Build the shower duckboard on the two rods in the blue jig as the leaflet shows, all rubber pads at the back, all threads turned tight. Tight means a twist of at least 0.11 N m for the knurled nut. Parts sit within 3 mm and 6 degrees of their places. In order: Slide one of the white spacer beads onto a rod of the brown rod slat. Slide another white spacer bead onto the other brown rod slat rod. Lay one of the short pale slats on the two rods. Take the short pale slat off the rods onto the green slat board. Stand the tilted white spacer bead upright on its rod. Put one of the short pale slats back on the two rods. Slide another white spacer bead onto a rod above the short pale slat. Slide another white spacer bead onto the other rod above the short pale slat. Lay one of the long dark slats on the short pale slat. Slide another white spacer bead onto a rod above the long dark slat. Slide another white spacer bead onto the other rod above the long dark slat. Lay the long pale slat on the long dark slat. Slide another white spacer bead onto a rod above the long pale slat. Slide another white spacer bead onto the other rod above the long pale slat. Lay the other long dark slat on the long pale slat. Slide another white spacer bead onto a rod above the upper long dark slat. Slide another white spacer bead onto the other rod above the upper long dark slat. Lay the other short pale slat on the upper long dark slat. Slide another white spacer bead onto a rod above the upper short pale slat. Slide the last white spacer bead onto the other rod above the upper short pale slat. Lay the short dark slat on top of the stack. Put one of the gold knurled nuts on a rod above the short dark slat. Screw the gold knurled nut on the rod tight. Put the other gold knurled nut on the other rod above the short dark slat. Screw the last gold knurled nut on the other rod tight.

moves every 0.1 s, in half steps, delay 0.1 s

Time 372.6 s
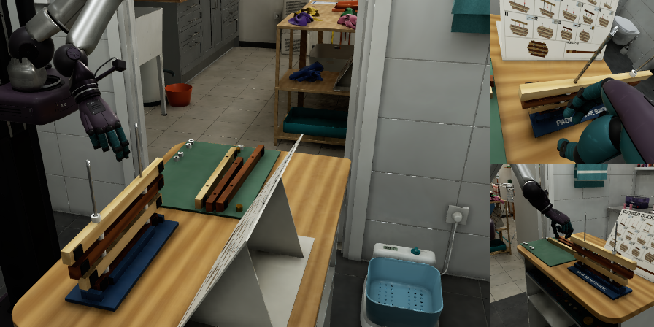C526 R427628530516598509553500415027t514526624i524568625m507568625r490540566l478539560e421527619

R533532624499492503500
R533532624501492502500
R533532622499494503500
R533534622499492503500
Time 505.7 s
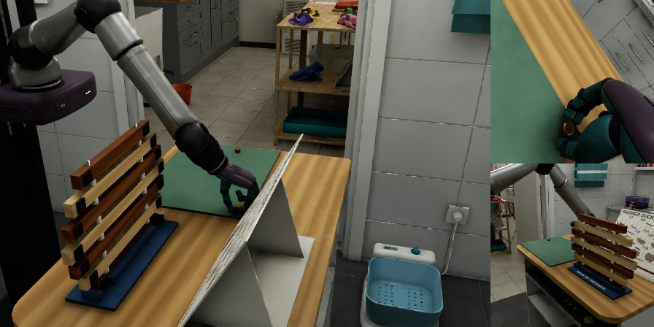C526 R497667529500600500597500524019t515530624i523564626m506564625r490540566l478539559e418549544

Rt500504500i500494500m500495500
Rt500504500i500495500m501495500
Rt500504500i500495500m501495500
Rt500502499i500498499m500499499
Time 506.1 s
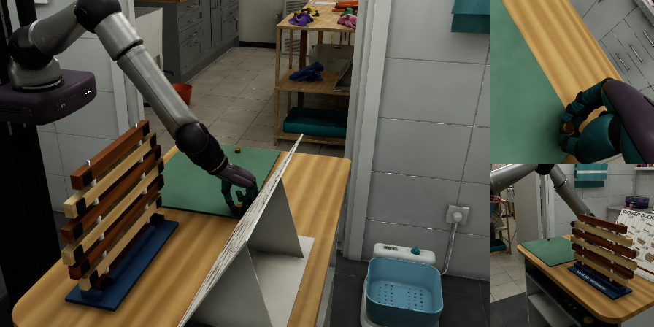C526 R497667529500600500597500524012t515532625i524559626m507559626r490540566l478539559e418549544

Rt501506498i499497498m499498498r500500499l501501499
Rt501510497i499495498m499497498r500500497l501501497
hold
Rm500496499r500500497
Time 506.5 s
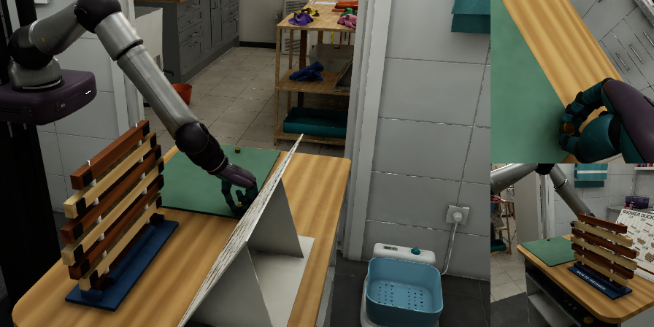C526 R497667529500600500597500524010t515534624i524559625m506558625r490540564l479540558e418549544

Rt502509497i499494498r500500497l500500498
Rt502510497i499493498m500495498l500500498
Rr500500497l500501498
R498496501t501511497r500500497l501501498
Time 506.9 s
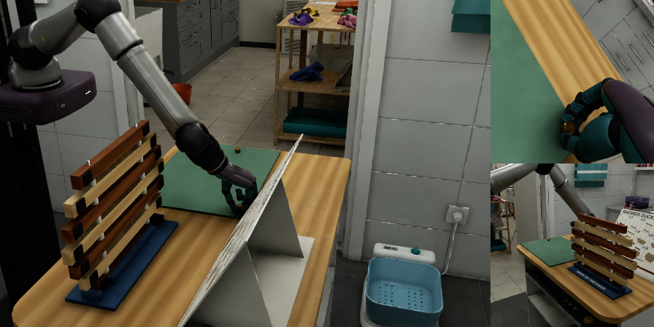C526 R497667529500600500597500524009t515534624i524559626m506558625r490540561l479540555e418549544

R498486501i498493498l500501498
R498472501r500501497l500501498
R498448501l500500498
R495426498t502512496i499492497m500495498l500501498
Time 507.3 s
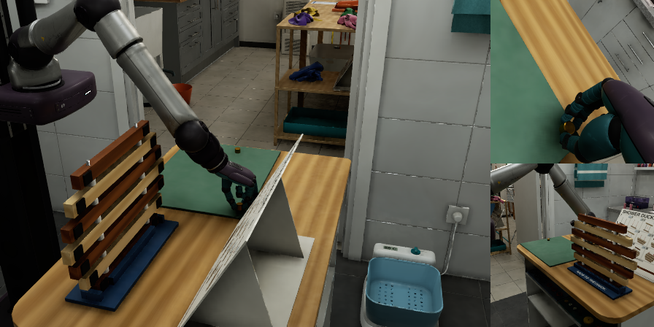C526 R497664529500600500597500524009t515534624i524559626m506558625r490541558l478541552e417545545

R486408486r499501499
R472404472
R455408453r500502499
R441414439t502513496i498492497e459446505
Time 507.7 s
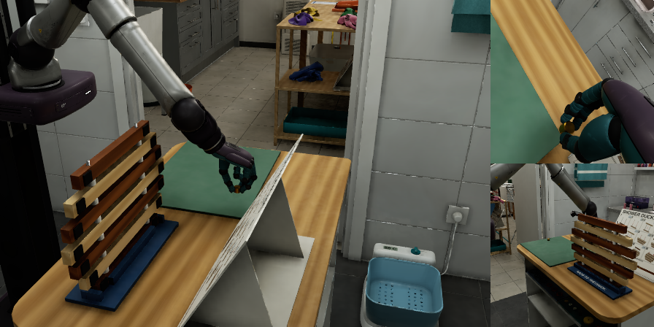C526 R494648526501600499597500524008t515534624i525558625m506558625r490542556l478542551e412534548

R434418431
R433418429
R433418429
R432418427
